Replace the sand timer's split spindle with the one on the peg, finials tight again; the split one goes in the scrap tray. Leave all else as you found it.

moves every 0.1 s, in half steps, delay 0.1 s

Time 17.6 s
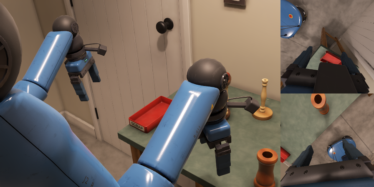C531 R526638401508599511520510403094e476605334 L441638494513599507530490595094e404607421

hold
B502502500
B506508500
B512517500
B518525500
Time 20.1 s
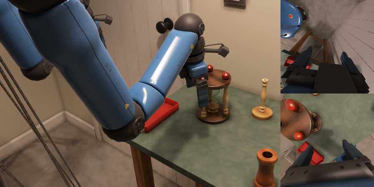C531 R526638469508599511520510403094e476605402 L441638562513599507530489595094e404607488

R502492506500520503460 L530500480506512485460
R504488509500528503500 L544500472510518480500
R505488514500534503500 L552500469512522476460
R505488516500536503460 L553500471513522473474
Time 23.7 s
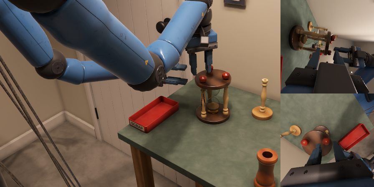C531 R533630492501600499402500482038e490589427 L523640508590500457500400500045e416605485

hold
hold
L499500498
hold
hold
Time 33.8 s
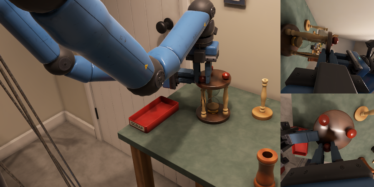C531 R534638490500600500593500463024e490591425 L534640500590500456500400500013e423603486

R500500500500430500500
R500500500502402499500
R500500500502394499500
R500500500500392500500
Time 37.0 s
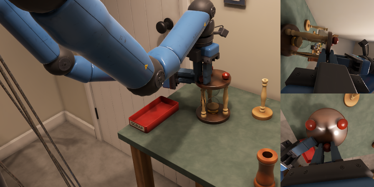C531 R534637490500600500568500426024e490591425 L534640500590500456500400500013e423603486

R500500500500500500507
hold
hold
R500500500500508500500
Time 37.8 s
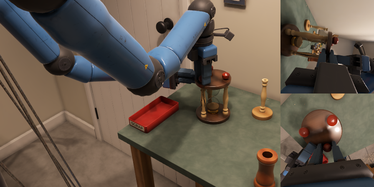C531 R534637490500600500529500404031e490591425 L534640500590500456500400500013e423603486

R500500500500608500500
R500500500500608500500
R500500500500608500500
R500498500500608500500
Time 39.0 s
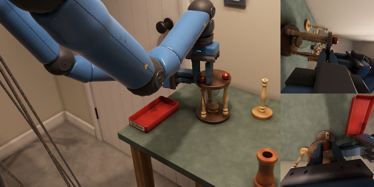C531 R534638490500600500420500559031e489591425 L534640500590500456500400500013e423603486

R500498500500608500500
R499498498500608500500
R499500498500608500500
R500500500500608500500
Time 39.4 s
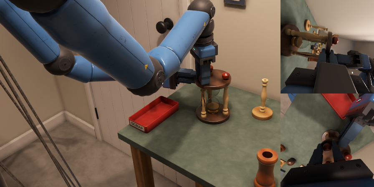C531 R534637490500600500490500599031e489591425 L534640500590500456500400500013e423603486

R500500500500608500500
R500500500500606500500
R500500500500608500500
R500498500500608500500
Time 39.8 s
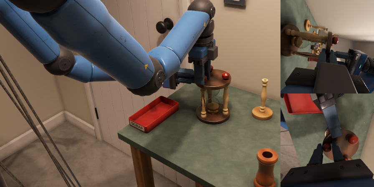C531 R534638490500600500567500575031e489591425 L534640500590500456500400500013e423603486

R500498500500608500500
R500500500500608500500
R499500498500608500500
R499500498500600500500
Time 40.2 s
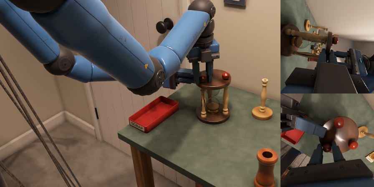C531 R534638490500600500600500501031e490591425 L534640500590500456500400500013e423603486

R500500500500562500500
hold
hold
R500498500500500500469
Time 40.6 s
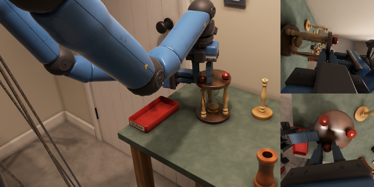C531 R534638490500600500593500464031e490591425 L534640500590500456500400500013e423603486

hold
hold
R499500498
hold
hold
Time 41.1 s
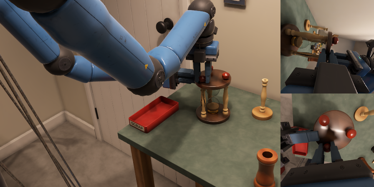C531 R534637490500600500593500464023e490591425 L534640500590500456500400500013e423603486

R500500500500492500500 L500500500
R500500500500454500500
R500500500502412499500
R502500499502396499500
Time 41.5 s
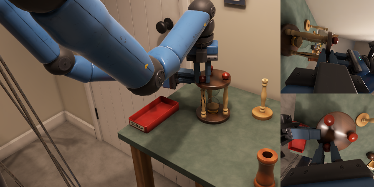C531 R534637490500600500599500488022e490591425 L534640500590500456500400500013e423603486

R502500499500392500500
R502500499500392500500
R502500499500392500500
R502500499500392500500
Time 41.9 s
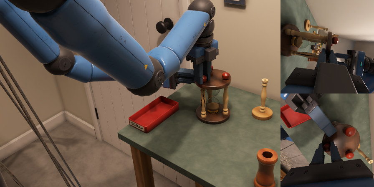C531 R534637490500600500576500565022e490591424 L534640500590500456500400500013e423603486

R502500499502392499500
R502500499502392499500
R503500500500392500500
R503500500500392500500
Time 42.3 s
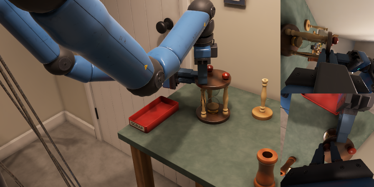C531 R534637490500600500503500600022e489591424 L534640500590500456500400500013e423603486

R503500500502392499500
R501500502502392499500
R501500502502392499500
R501500502502392499500
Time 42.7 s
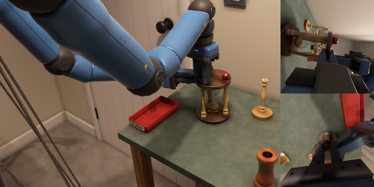C531 R534637490500600500428500569022e490591424 L534640500590500456500400500013e423603486

R501500502502392499500
R501500502502392499500
R501500502500392500500
R501500502500392500500
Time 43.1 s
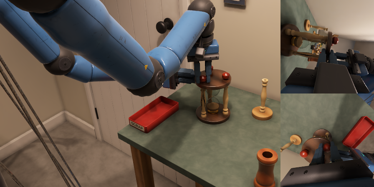C531 R534637489500600500400500494022e489591424 L534640500590500456500400500013e423603486

R501500502502394499500
R500500500502392499500
R501500502500392500500
R500500500500392500500
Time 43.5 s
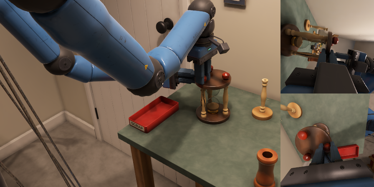C531 R534637490500600500437500422022e490591424 L534640500590500456500400500013e423603486

R498500501502392499500
R498500501502392499500
R500500500500392500500
R500500500500392500500
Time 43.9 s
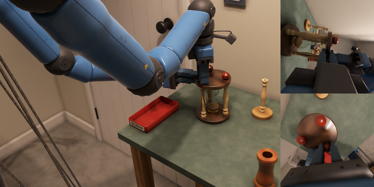C531 R534637490500600500515500401022e489591425 L534640500590500455500400500013e423603486

R500500500500398500500
R500500500500438500500
R500500500500478500500
hold
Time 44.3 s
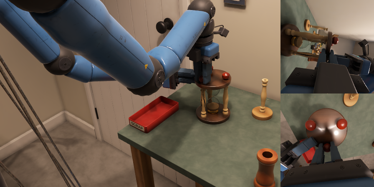C531 R534637490500600500567500426022e490591425 L534640500590500455500400500013e423603486

hold
R500500500500502500510
R500500500500502500508
hold
hold
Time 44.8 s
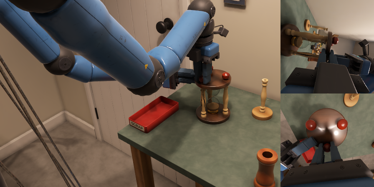C531 R534637490500600500568500426022e490591425 L534640500590500455500400500013e423603486

hold
hold
R499500498500506500500
R499500498500546500500
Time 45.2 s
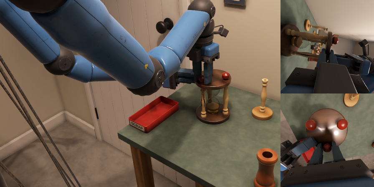C531 R534637490500600500568500426030e490591425 L534640500590500455500400500013e423603486

R500500500500588500500
R500498500500604500500
R500498500500608500500
R500500500500608500500
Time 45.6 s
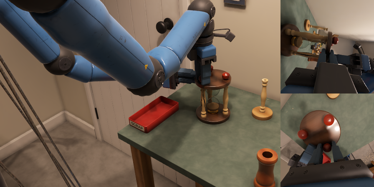C531 R534637490500600500519500402030e490591425 L534640500590500455500400500013e423603486

R500500500500608500500
R500500500500608500500
R500500500500608500500
R500500500500608500500
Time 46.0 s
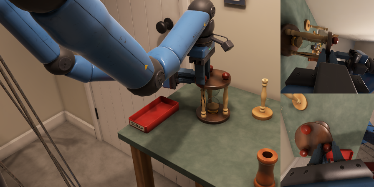C531 R534637490500600500440500420030e489591424 L534640500590500455500400500013e423603486

R500500500500608500500
R500498500500608500500
R500498500500608500500
R500500500501608502500
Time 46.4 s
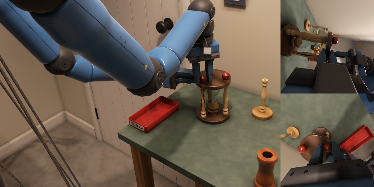C531 R534637490500600500400500491030e489591424 L534640500590500455500400500013e423603486

R500500500501608502500
R500500500498608501500
R500498500498608501500
R500500500500608500500
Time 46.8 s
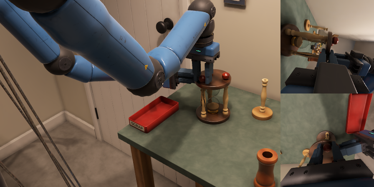C531 R534637490500600500426500567030e490591425 L534640500590500455500400500013e423603486

R499500498500608500500
R499500498500608500500
R500500500500608500500
R500500500500608500500
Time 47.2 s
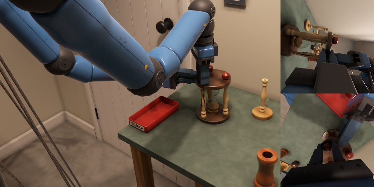C531 R534637490500600500500500600030e489591424 L534640500590500455500400500013e423603486

R500498500500608500500
R500498500500608500500
R500500500500608500500
R500500500500606500500
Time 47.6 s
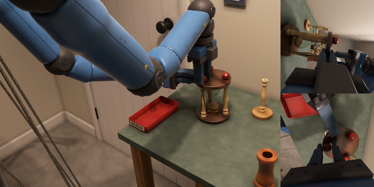C531 R534637490500600500574500567030e489591424 L534640500590500455500400500013e423603486

R500500500500606500500
R500500500500608500500
R500500500500600500500
R500498500500562500500
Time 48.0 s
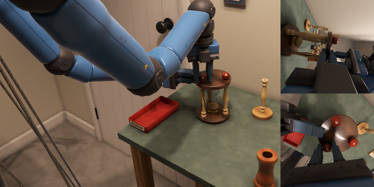C531 R534637490500600500600500491030e489591424 L534640500590500455500400500013e423603486

R500498500500522500500
hold
R500500500500500500469
hold
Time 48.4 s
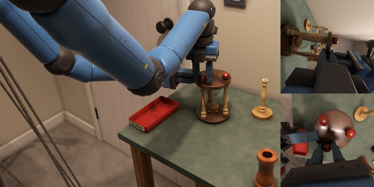C531 R534637490500600500593500463030e490591425 L534640500590500455500400500013e423603486

hold
hold
hold
hold
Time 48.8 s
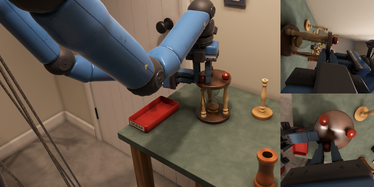C531 R534637490500600500593500463024e490591425 L534640500590500455500400500013e423603486

R500500500500492500500
R500500500500452500500
R500500500500412500500
R500500500500396500500
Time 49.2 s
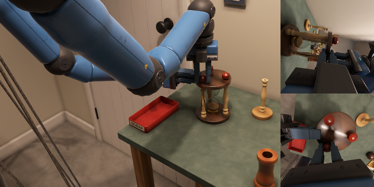C531 R534637490500600500599500488024e490591425 L534640500590500455500400500013e423603486

R500500500500392500500
R502500499500392500500
R502500499500392500500
R502500499500392500500
